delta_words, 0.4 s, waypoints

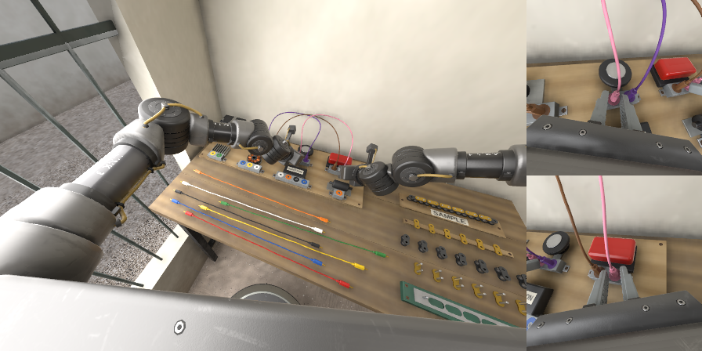R 322 524 454, 1 66 75, 100 0 -1, 21. L 145 524 527, 52 66 54, 71 0 -70, 21. Base. Camera 577, 0 78 63, 100 0 0

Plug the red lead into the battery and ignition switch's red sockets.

R left 20 up 75 near 49 tipnear 20 ccw 13 tipright 13 L left 45 up 73 near 42 tipnear 2 cw 5 tipleft 8 B500500500
